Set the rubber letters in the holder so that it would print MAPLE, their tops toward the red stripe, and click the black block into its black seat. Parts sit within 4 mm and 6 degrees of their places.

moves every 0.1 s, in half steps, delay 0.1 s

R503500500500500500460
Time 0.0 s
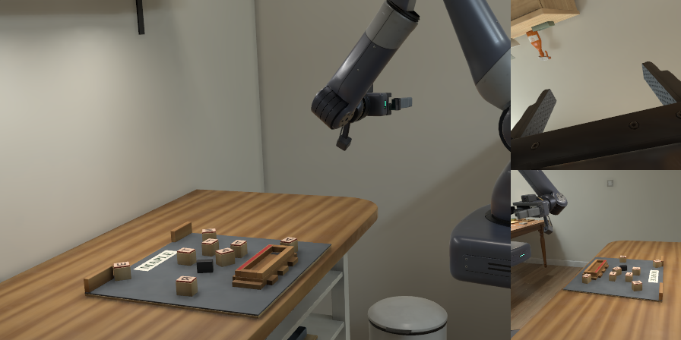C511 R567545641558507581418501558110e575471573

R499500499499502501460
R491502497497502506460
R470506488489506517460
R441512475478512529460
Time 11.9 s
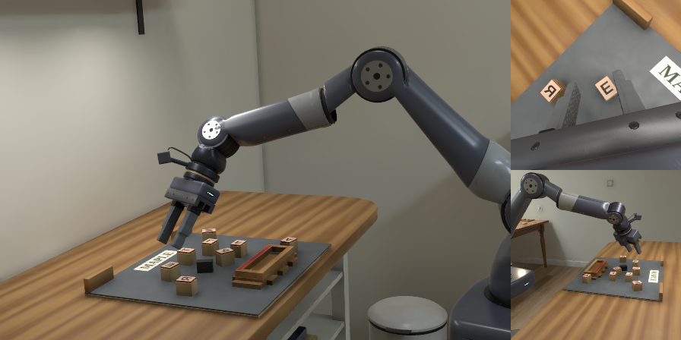C511 R449601572451581468445500583043e553525571

R513498498500570503500
R513496498500566503500
R513498498500564500500
R513500498500562500500
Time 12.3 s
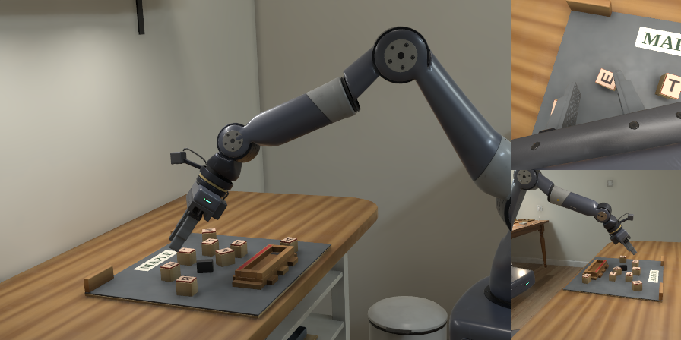C511 R452601572441580496494500600043e561516563

R514500500501560501500
R513500501501558501500
R513506501501554501500
R510510501501542501500
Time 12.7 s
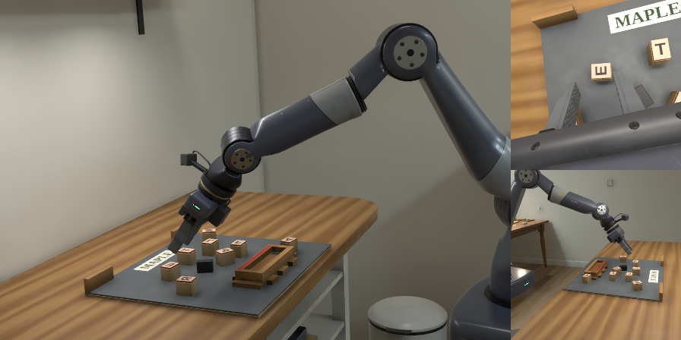C511 R454601571444580522537500593043e562514556

R506510503500524503500
R503506503499510501500
hold
R503500500
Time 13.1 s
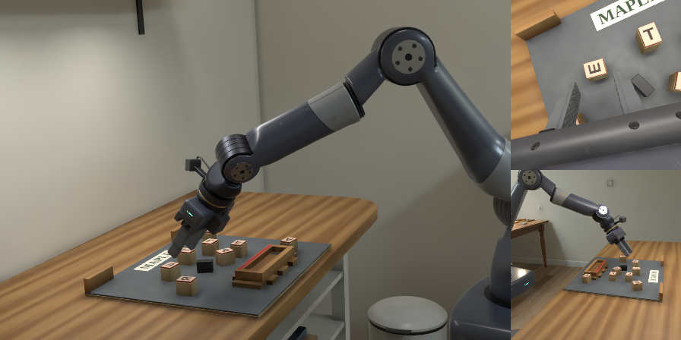C511 R455603571448579531551500586043e560516553

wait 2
R499500501
R493504504
R486516509501502499500
R479528513
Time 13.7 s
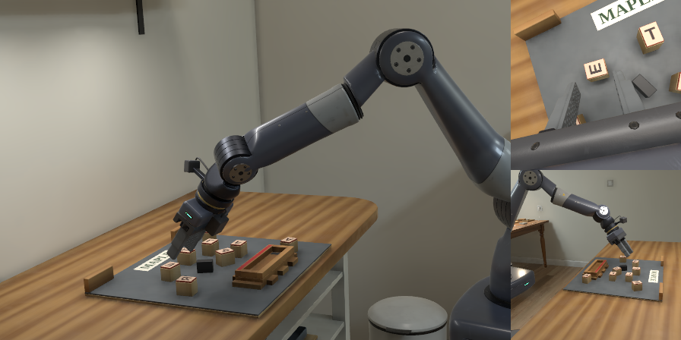C511 R454604571448579531551500586043e559517553

R476534516
R479532516
R486522509
R493510504
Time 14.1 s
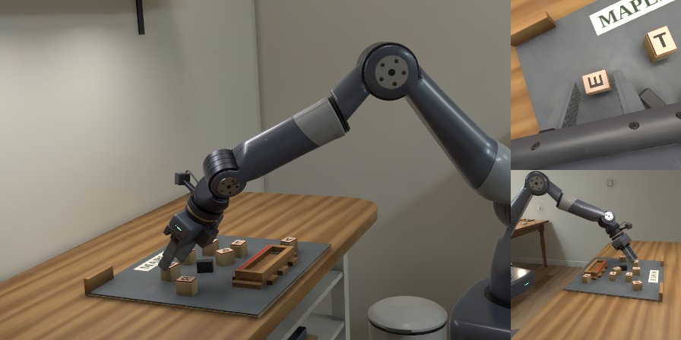C511 R449611574449580532552499585043e553523554

R499502501
hold
R503498500
hold
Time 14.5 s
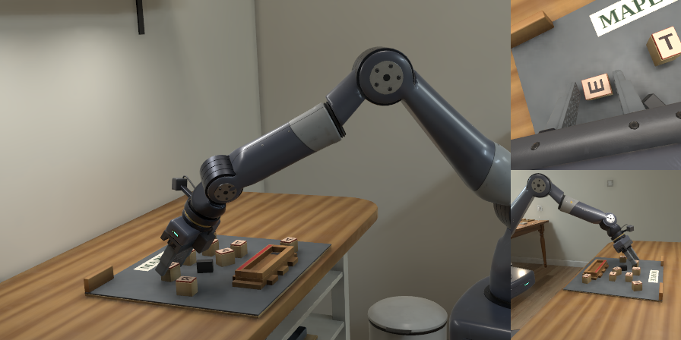C511 R447613575448580532552499585043e551524554

hold
R503498500500500500477
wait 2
R501498501
hold
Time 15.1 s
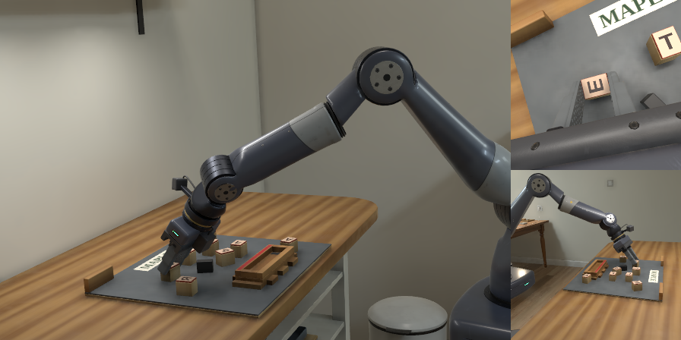C511 R448613575449580532552499585031e551524554

hold
R503492500
R503482500
R503462500
R503440500499498501500
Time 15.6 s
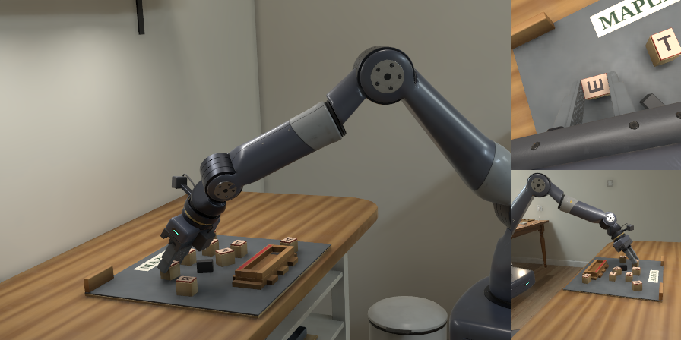C511 R448612575449580532552499585030e552524554

R510434498500490503500
R521452498500476500500
R534474493500462500500
R544490492499450501500
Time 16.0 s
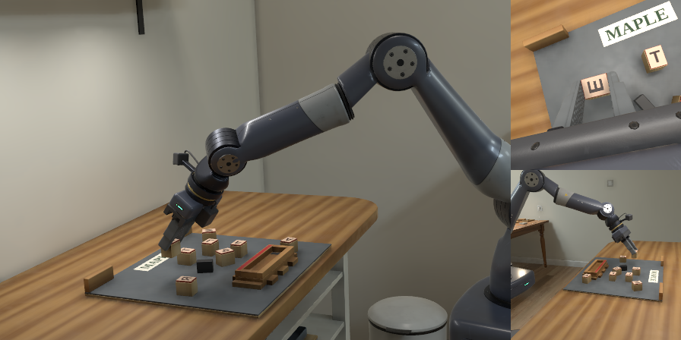C511 R450600574445579527544500590030e558517555

R549496489499444501500
R551498490500444500500
R548498490500444500500
R549498491499442499500
